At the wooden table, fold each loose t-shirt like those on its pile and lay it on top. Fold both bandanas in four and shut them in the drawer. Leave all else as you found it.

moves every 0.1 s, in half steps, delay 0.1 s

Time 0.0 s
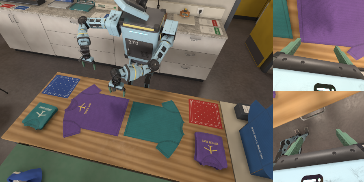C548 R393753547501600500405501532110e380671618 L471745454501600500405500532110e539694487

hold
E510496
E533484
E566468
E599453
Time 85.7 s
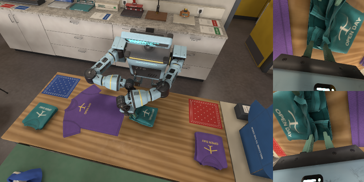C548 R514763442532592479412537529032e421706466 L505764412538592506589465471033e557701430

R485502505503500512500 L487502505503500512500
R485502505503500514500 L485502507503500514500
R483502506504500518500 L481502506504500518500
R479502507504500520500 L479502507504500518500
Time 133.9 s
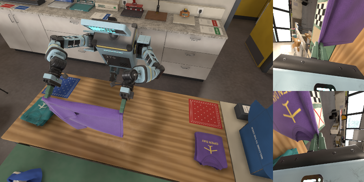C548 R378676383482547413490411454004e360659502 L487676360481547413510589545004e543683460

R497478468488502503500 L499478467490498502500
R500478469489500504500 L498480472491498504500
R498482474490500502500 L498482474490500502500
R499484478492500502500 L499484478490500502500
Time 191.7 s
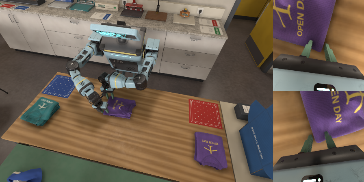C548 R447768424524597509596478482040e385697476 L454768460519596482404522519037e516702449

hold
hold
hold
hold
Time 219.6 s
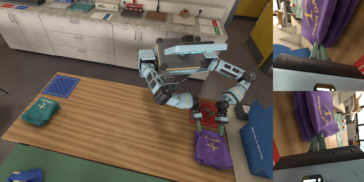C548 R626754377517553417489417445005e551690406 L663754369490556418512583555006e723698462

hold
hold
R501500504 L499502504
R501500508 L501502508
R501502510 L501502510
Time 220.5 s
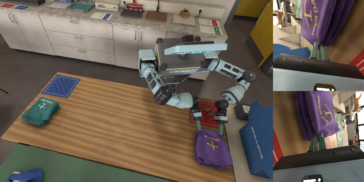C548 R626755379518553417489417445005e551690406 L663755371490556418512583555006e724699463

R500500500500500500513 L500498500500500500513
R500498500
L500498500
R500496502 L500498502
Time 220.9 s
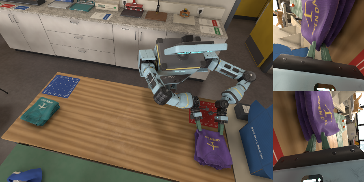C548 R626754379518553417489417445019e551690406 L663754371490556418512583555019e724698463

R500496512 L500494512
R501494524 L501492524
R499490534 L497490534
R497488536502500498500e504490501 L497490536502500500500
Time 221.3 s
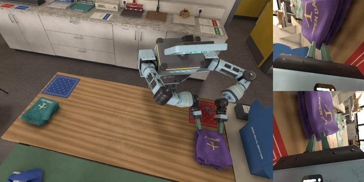C548 R626753384518553417489417445018e552690406 L663753376490556418512583555019e726698466

R490482531506500497500 L490484531508500499500
R481476524512500498500 L482478526512500498500
R475472517514502498500 L475470519515500496500
R473472516516502498500 L473470516517500496500e489464476
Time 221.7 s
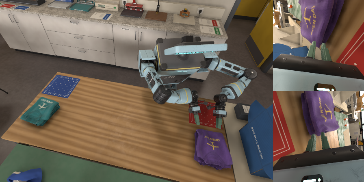C548 R623748389518559421487422439018e547686405 L659748382491562422513578561019e726694466

R473470516517500496500 L473470516517500496500
R474470514517500496500 L474472514517500496500
R476474513515500496500 L476474515517500496500
R480476511512500498500 L478474513515500496500
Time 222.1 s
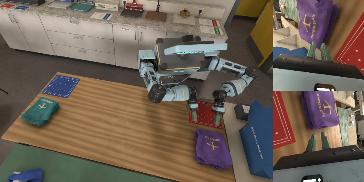C548 R617741393520567429485430430018e538681403 L653741385493572431515569570019e723687461

R482480510512500498500 L481480509512500498500
R485484508510500497500 L485484508508500499500
R491492505 L491490505504500499500
hold
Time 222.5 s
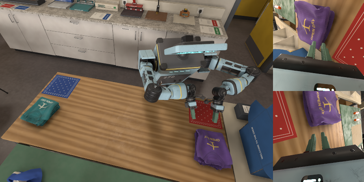C548 R614738395521572434484436425018e533680403 L650738387494576436516564575019e721684457

hold
hold
B500501501
B496505508
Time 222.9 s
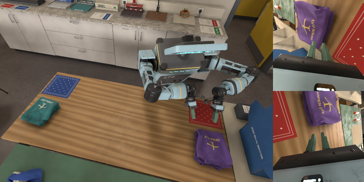C548 R614738395521572434484436425018e533680403 L650738387494576436516564575019e721684458

B490512522
R504498503 B483519536
B478525547
B475528552
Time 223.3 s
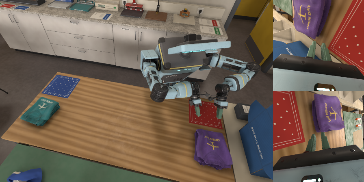C548 R632738405528572436492436424018e551680406 L669738401501576435508564576019e732684479

B475528552
B478524546
B484518535
B491511520
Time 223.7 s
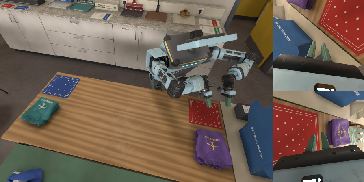C548 R656738425536572440502435424018e575680413 L693738426509576436497565576019e744684511

hold
hold
hold
hold
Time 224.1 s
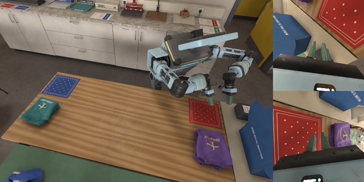C548 R657738425537572441503436424018e577680414 L694738427510576436497564577019e745684513

hold
hold
hold
R497502497502496505516 L496502505503494503516
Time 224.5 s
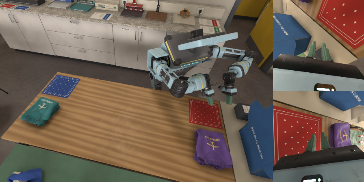C548 R657738426537572441503436424018e577680414 L694738427510576436497564576019e745684513

R498504495504490510500 L491504511506490507500
R497504490505488513500 L488506513507486509500
R496504490505486513500 L488508514509484510500
R496504488507486514500 L485508515508482512500
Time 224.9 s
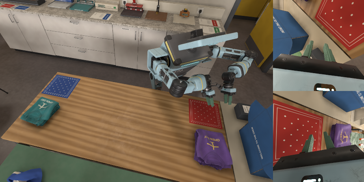C548 R656739424535577447516439422034e574678413 L692739430511580441485560579035e744684511

R495506487507484516500 L484508517510482513500
R495506487508482518500 L483508519512480513500
R493506486507482520500 L481508520511478515500
R493506486509480521500 L480510522511476515500
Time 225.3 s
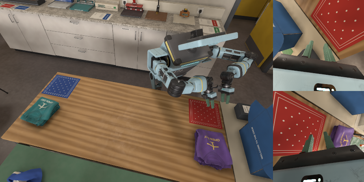C548 R655740421531584455534447422034e571677412 L688741434511586449466551579035e743684508

R493506486509478521500 L479510524513476516500
R492506484510478523500 L477510523513476516500
R492508484510478523500 L477510523513474516500
R491508485510478523500 L477510525514474519500e496498490
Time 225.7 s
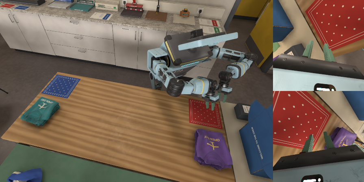C548 R653742418522592466555460427034e570676412 L683743439509591460446538575035e742686505

R489506485510478523500e507492503 L476510527514474519500
R490506483510476523500 L477510525514474519500
R491506481510476523500 L475510524514474519500
R490508483510478523500 L475512524515474517500
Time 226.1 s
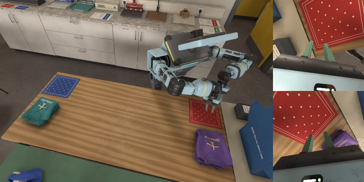C548 R651743414510597476573477436034e571675413 L678745445503596471427522565035e741686503

R492510482508476523500 L475514524515474515500
R495516481509474519500 L475518524514474512500
R496522479512474513500 L476520522513472510500
R498528478511476509500 L476524521515474506500
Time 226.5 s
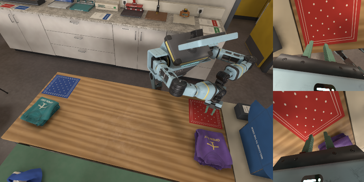C548 R650747410500599485586492450034e574678413 L672749451498598481413508549035e739689500

R501532477510476506500 L475528518514476503500
R502536479511476505500 L477530519513476501500
R504536480511478500500 L480530518513478501500
R506534481509480499500 L481528516513480501500
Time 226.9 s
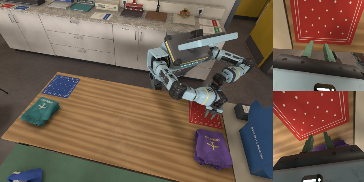C548 R650754405499600493594499466034e575685413 L667755454499600491406502533035e736693494

R503530482509480499500 L481524514513482501500
R503526486509482499500e506514502 L484522513511486500500
R503522488507486499500 L487518510507488499500
R501512492 L493510506504492500500
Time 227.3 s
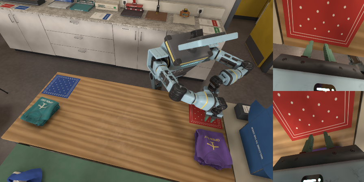C548 R651760401500600500598500479034e577689413 L663760457500600499402500522035e733696490

hold
R500500500 L500500500
hold
hold
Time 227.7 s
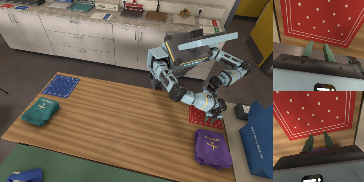C548 R651761401500600500598500479034e577690413 L663761458500600500402500521035e732697490

hold
L498500499
hold
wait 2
R499506497 L498508499
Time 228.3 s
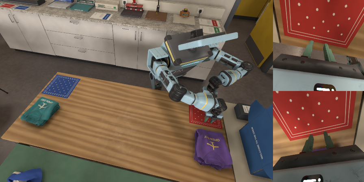C548 R651761401500600500598500479034e577690413 L663761457500600500402500521035e732697490

R497514497500498500500 L496516498
R495522496 L496522498500498500500e495508496
R495524496 L496524498e497508497
R497526497 L496526498e495510496
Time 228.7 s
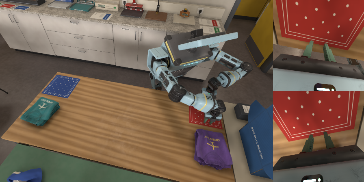C548 R650765400500600500598500480034e576692413 L662765457500600500402500520035e731699489

R498526499 L498526499
R500522500 L500522500
R500518500 L500516500
R500510500 L500510500
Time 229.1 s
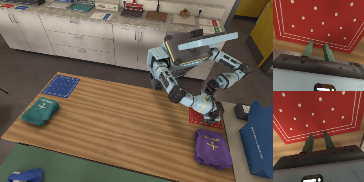C548 R650770400500600500598500480034e577695413 L662770457500600500402500520035e731701489

hold
hold
R500504500500500500490 L500504500500500500490
R500504500500500500490 L500504500500500500490
R500504500500500500490 L500504500500500500490
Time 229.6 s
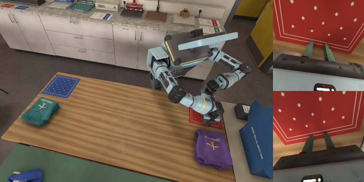C548 R650770400500600500598500480025e577695413 L662770457500600500402500520025e731701489

R500504500500500500490 L502504501500500500490
R500504500500500500490 L502504501500500500490
R500504500500500500493 L500504500500500500493
R500504500502500501495 L500504500500500500493
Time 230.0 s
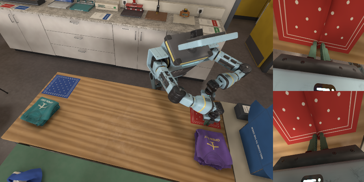C548 R650770400500600500598500480006e577695413 L662770457500600500402500520008e731701489

hold
R500504500500500500495 L502504501500500500495
hold
hold
